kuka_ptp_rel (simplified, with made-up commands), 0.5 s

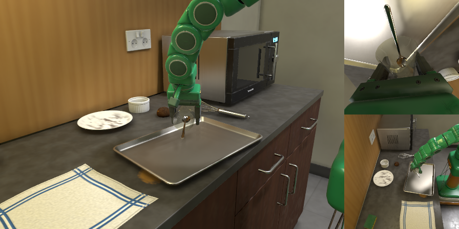R joints -15 9 -24 24 26 18 84, 579 237 59, 17 -30 -94, 87 50 0, 67. Camera 68 906 374, 61 -72 -33, -77 -64 -2

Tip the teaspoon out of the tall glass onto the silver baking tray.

PTP_REL {A1 -1.25, A2 0.43, A3 -6.18, A4 -1.34, A5 -6.85, A6 1.74, A7 13.65}
GRIP(56.8)
